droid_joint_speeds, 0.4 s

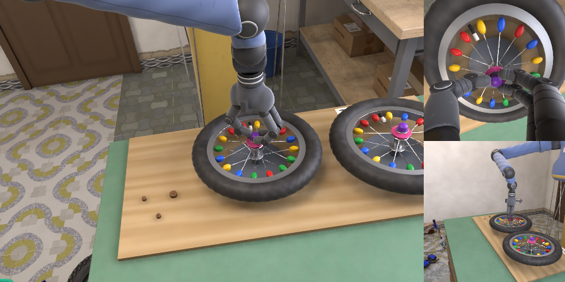R joints 76 33 -103 108 -73 -18 114, 643 -113 117, 0 0 -100, 65 76 1, 11, tips 0 -17 158, 15 16 160, -15 16 160. Torso joints 878. Camera 1359 -313 789, -74 9 -67, 22 97 -11

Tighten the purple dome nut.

[-0.08, 0.01, 0.13, -0.01, -0.10, -0.04, 1.68, 1.00, 0.000, 0.000, 0.000, 0.000, 0.000, 0.000, 0.000, 0.000, 0.000, -0.003]
